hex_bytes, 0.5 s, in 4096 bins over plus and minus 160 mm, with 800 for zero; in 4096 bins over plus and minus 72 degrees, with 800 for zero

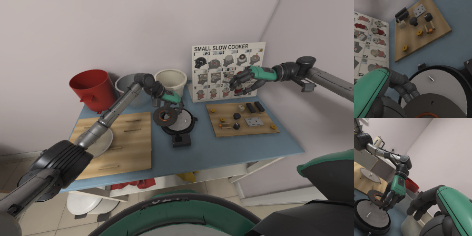R 255 318 401, -59 81 3, -81 -59 5, 36, tips 15 21 124, 24 72 125, 6 72 125, -10 40 66, -21 39 60. L -13 445 385, -1 100 -1, -95 -1 -32, 31, tips 15 -23 124, 24 -69 125, 6 -69 125, -10 -43 56, -22 -42 51. Base. Head -9 48. Camera 513, 1 79 62, 100 -1 0

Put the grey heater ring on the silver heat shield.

8008008008008008009FA80080080080080080080080080080080080080080080088E5637ED8037F9801D5B800800800800800800800800800800800800800800800800800800800800
